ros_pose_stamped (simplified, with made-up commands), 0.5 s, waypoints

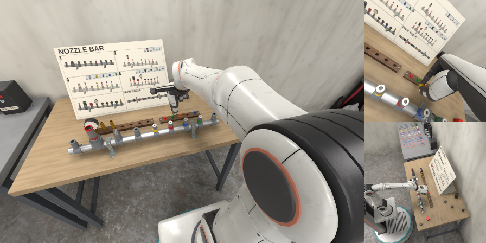R 590 13 114, 1 -1 -100, 100 -1 1, 0, tips 21 49 176, 23 78 178, 9 62 91, -14 58 81, -31 58 73. Base. Camera 20 134 597, 69 -20 -70, -28 -96 0
pose: {position: {x: 0.5901, y: 0.0129, z: 0.1144}, orientation: {x: 0.712, y: 0.702, z: 0.002, w: 0.008}}
gripper: {position: 0.0000}
thumb: {thumb_x: 0.0213, thumb_y: 0.0493, thumb_z: 0.1759}
index: {index_x: 0.0230, index_y: 0.0783, index_z: 0.1777}
middle: {middle_x: 0.0094, middle_y: 0.0621, middle_z: 0.0914}
ring: {ring_x: -0.0142, ring_y: 0.0583, ring_z: 0.0809}
little: {little_x: -0.0307, little_y: 0.0583, little_z: 0.0731}
base: {forward: 0.0000, left: 0.0000, turn_left: 0.000}

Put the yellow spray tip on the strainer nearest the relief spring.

pose: {position: {x: 0.5342, y: 0.1034, z: 0.1460}, orientation: {x: 0.711, y: 0.703, z: 0.000, w: 0.003}}
thumb: {thumb_x: 0.0222, thumb_y: 0.0558, thumb_z: 0.1742}
index: {index_x: 0.0236, index_y: 0.0732, index_z: 0.1760}
middle: {middle_x: 0.0094, middle_y: 0.0644, middle_z: 0.0890}
ring: {ring_x: -0.0148, ring_y: 0.0599, ring_z: 0.0804}
little: {little_x: -0.0308, little_y: 0.0595, little_z: 0.0719}
base: {forward: 0.0001, left: -0.0001, turn_left: 0.000}
